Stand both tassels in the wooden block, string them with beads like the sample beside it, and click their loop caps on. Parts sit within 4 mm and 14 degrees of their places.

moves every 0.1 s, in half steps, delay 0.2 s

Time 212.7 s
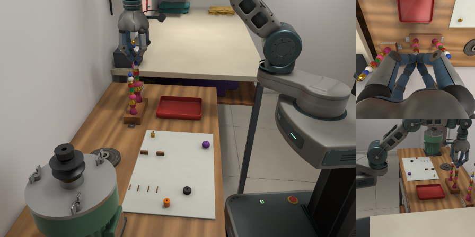C532 R462586491500600500423500436008t500489656i513500657m500516658r487500656e533521478

R500508500
R500514500
hold
hold
hold
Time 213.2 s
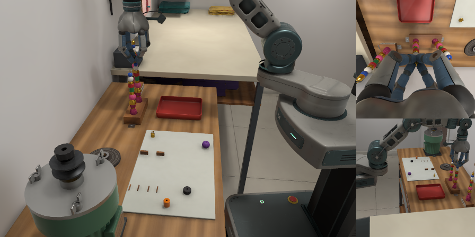C532 R462588491500600500423500436008t500489656i513500657m500516658r487500656e533522478

Rt500506497i490500495m500487494r511500495
Rt500502499i496500498m500496498r504500498
Rt500499500i501500500m500501500r499500500
Rt500497500i503500500m500503500r497500500
R500502500t500495500i505500500m500505500r495500500
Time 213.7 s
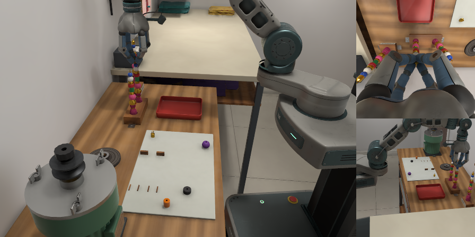C532 R462588491500600500423500436008t500489657i513500657m500516658r486500657e533522478

Rt500492500i507500500m500506499r493500500
Ri505500500m500503499r496500500
hold
R500496500
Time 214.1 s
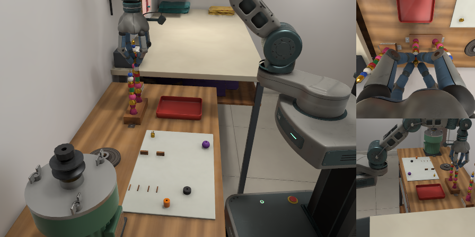C532 R462588491500600500423500436019t500483657i518500657m500521658r481500657e533522478

R501474497m500499500
R502452493
R509438473
R517442450
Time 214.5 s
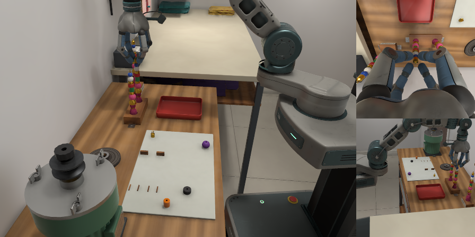C532 R462586491500600500423500436024t500479657i521500657m500522658r479500657e533521478

R525478423
R531522410t500500501
R532556412
R530568417
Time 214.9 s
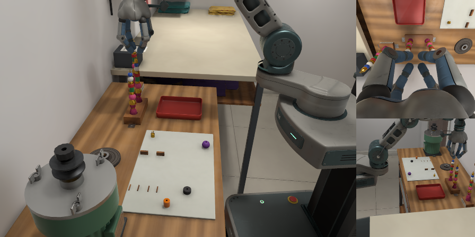C532 R465576481500600500423500436023t500479657i521500657m500521658r479500657e537516473

R527574421
R525578423
R525582428
R524584430
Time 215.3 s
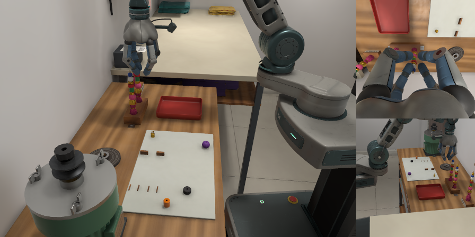C532 R471589464500600501423500436023t500479658i521500657m500521658r479500657e542513467

R524586435
R521586438
R518576452
R513562467
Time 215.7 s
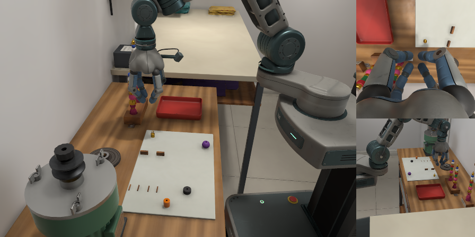C532 R476607449500600500423500436023t500479658i521500657m500521658r479500657e541514462

R506534483
R502512495
hold
hold
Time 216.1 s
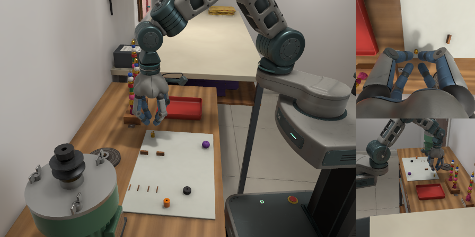C532 R479620441500600500423500436023t500479658i521500657m500521658r479500657e538516457

hold
R498530501e490518502
R498558501
R498562501
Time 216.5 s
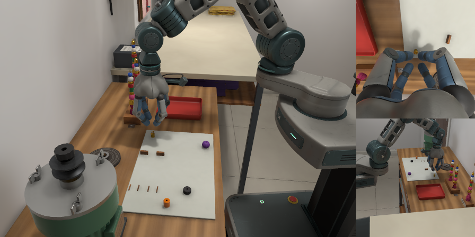C532 R479620441500600500423500436023t500479658i521500657m500521658r479500657e538516457

R499546498
R502530499
R500520500
hold
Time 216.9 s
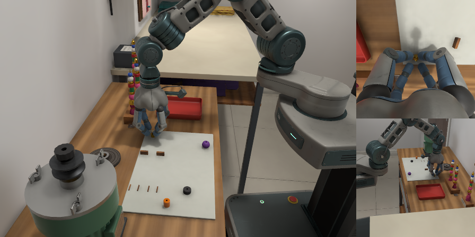C532 R479631441500600500423500436023t500479658i521500657m500521658r479500657e534522457

R500502500
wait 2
Rt500506500i496500501m500495500r504500501
hold
Rt500506499i495500500m500495500r504500500
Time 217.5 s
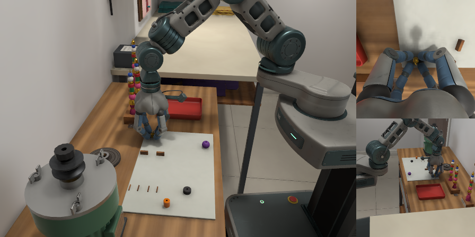C532 R479634441500600500423500436023t500479658i521500657m500521658r479500657e533523456

Rt500506500i494500500m500495500r506500500
R498502501t500505500i494500500m500495500r506500500
Rt500500499i494500500m500499500r505500500
Rt500499499i492500499r501500499
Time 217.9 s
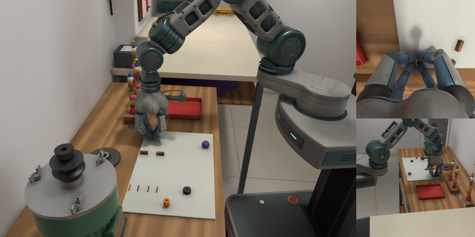C532 R479634441500600500424500436011t500486658i517500658m500516658r484500658e533523456

Rt500504499i495500498m500496498r503500498
Rt500507498i492500495m500491496r508500496
Ri491500495
Ri492500496
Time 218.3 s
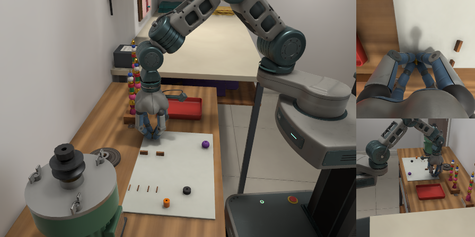C532 R479633441500600500424500435011t500486658i515500660m500516658r486500658e533523456

hold
R498496501
R498486501
R498466501
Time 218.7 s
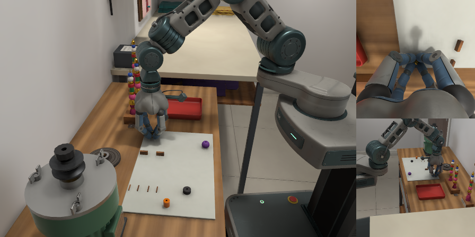C532 R479634441500600500424500436009t500488658i514500659m500515658r487500658e533523456

R497446503
R495428509
R490414517
R484406524
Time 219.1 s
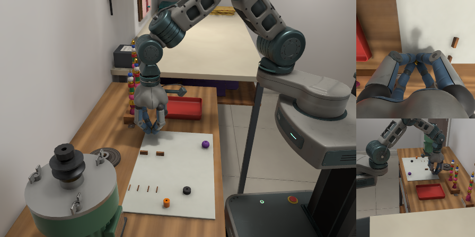C532 R479627442500600500423500436009t500488658i514500659m500515658r487500658e535520457

R479406530
R475410536
R472414539t500506497i493501497r507501497
R468418545
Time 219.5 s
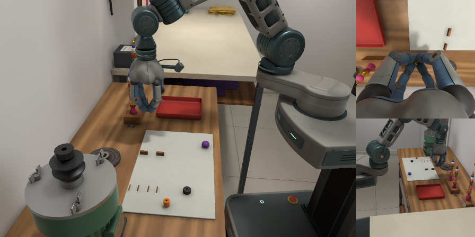C532 R476608446500600500423500436009t500488658i514500659m500515658r487500658e540514460

R464422551
R460432557
R458446562
R458466557
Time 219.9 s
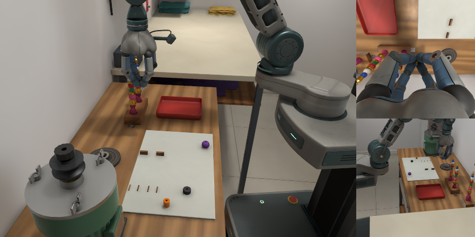C532 R469591455500600500423500436009t500488658i514500659m500515658r487500658e540513463

R465486548
R478500530
R491502514
Ri493501497r507501497
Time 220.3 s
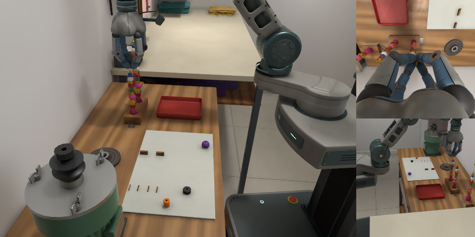C532 R461582467500600500423500436009t500488658i514500659m500515658r487500658e533517466

Ri493501497r507501497
Ri493501497r507501497
R500502500t500507497i491501496m501489495r509502496
R500506500t500510495i486501493m501484492r514502493
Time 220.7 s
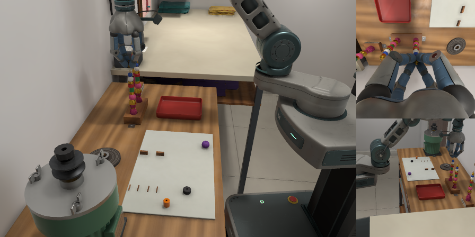C532 R460583469500600500423500436009t500488658i514500659m500515658r487500658e532518467

R498512501t500512493i483501491m501481490r517502491
R500514500t500512493i483501491m501481490r517502491
R500512500i483502491m501482490r516502491e498506507
R500510500i483502491m501482490r516502491
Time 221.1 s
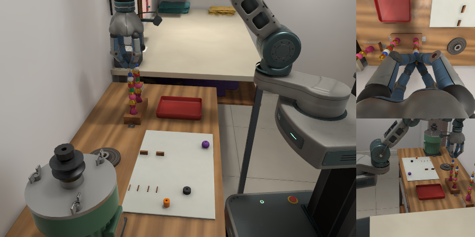C532 R460584469500600500423500436008t500488658i514500659m500515658r487500658e532518467

R501512502i484502491m501482490r516502491
R500512500i484502491m501482490r516502491
R499510498i484502491m501482490r516502491
R500512500i485502492m501482490r516502491
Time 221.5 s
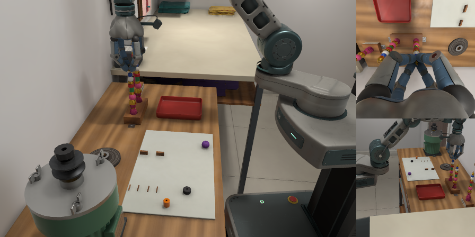C532 R460586469500600500423500436007t500489657i514500659m500515658r488500658e532519468

R500514500i485502492m501482490r516502491
Ri485502492m501482490r516502491
Ri485502492m501482490r516503491
Ri485502492m501482490r516503491
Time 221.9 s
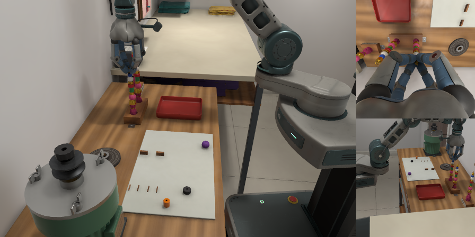C532 R460588469500600500423500436007t500489657i514500658m500515658r488500658e532519468

Ri485502492m501482490r516503491
Ri485502492m501482490r516503491
R500508500i485502492m501482490r516503491
R500502500i485503492m501482490r515503491
R500496500i485503492m502482490r515503491
R500488500i485503492m502482490r515503491
R500486500i485503492m502481490r516503491
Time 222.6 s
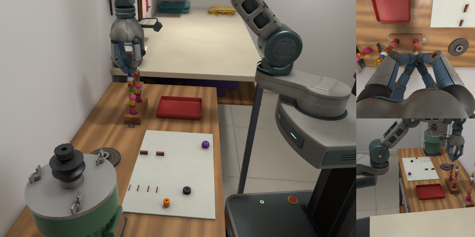C532 R460588469500600500423500436007t500489657i514500658m500515658r488500658e532519468

Ri485503492m502481490r516503491
Ri485503492m502481490r516503491
Ri485503492m502481490r515503492
Ri485503492m502481489r515503491
Ri485503492m502481489r515503491
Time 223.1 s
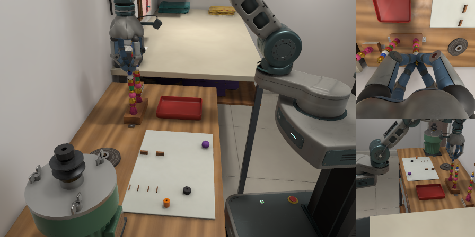C532 R460586469500600500423500436007t500489657i514500658m500515658r488500658e532519468

R500506500i485503492m502481489r515503491
R500512500i485503492m502481490r515503492
R500510500i485503492m502481490r515503492
R500504500i485503492m502481490r515503492
Ri485503492m502481490r515503492
Ri485503492m502481489r515503491
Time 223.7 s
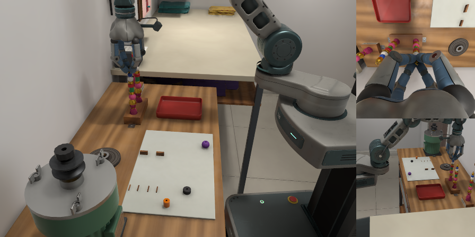C532 R460588469500600500423500436007t500489657i514500658m500515658r487500657e532519468

Ri485503492m502481489r515503491
Rt500506497i492502496m501490495r508502496
Rt500501500i499500500m500500501r500500501
Rt500498500i502500500m500502500r498500500
Rt500496500i504500500m500504500r496500500
Rt500489500i510500499m500510499r490500499
Rt500479499i521500498m500520498r479500499
Rt500482500i517500499m500516499r483500500
Rm500509500
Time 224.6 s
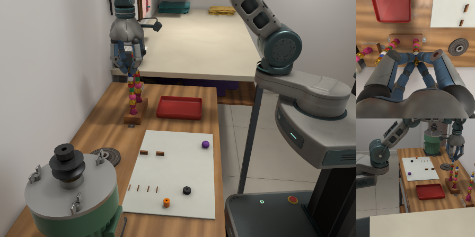C532 R460588469500600500423500436018t500483657i518500659m500520658r483500658e532519468

Ri503500500r496500500
hold
R500488500
R500470500
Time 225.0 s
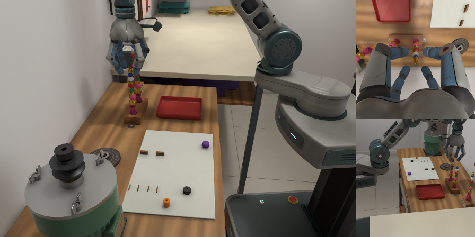C532 R460588469500600500423500436050t500466657i535500658m500535658r466500658e532519468

R514454499
R540450497
R565458496
R583470493
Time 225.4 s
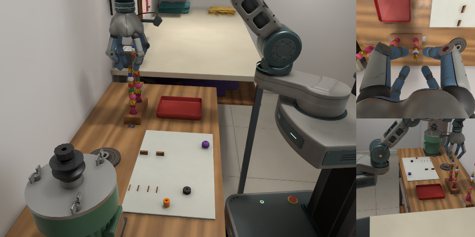C532 R461582469500600500423500436050t500465657i535500658m500535658r466500658e533518467

R591482492
R596486492
R588486493
R572488493
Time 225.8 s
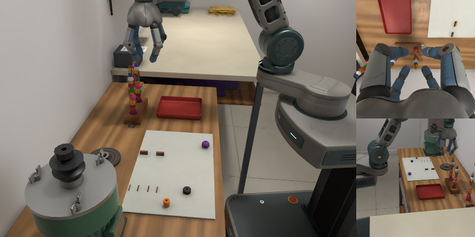C532 R476576467499600500423500436050t500465657i535500658m500535658r466500658e549508469

R550492495
R523498497
hold
hold
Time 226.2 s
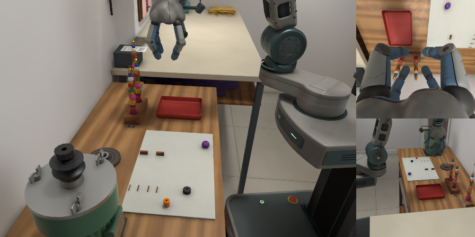C532 R492573466499600500423500436050t500465657i535500658m500535658r466500658e564503471

hold
hold
hold
hold
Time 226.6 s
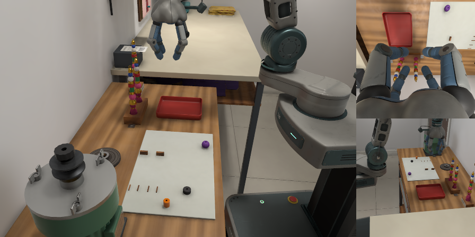C532 R492573466500600500423500436050t500465657i535500658m500535658r466500658e564503471

hold
hold
hold
hold
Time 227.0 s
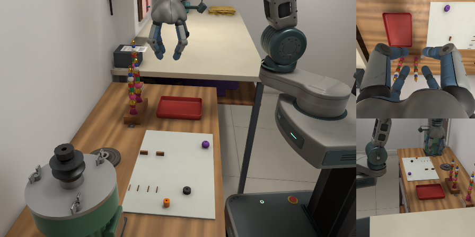C532 R492573466500600500423500436050t500465657i535500658m500535658r466500658e564503471

hold
hold
hold
hold
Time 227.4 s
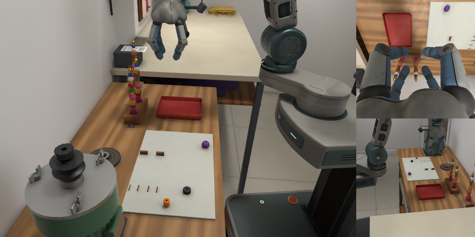C532 R492573466500600500423500436050t500465657i535500658m500535658r466500658e564503471

done
